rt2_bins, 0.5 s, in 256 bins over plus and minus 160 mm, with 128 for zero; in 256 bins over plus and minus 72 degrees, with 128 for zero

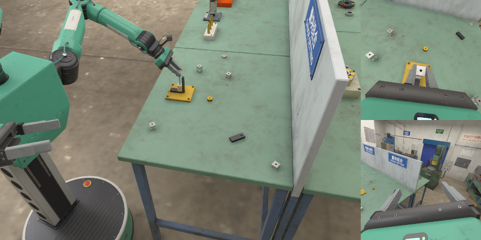R 500 -172 506, 76 65 -7, 62 -68 38, 110. L 397 605 137, 69 13 -72, 19 -98 0, 23. Base. Camera 935 -409 916, -35 63 -69, 90 43 -6

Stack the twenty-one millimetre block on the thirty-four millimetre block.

0 128 128 128 128 128 128 0 129 128 92 129 128 128 255 128 128 128
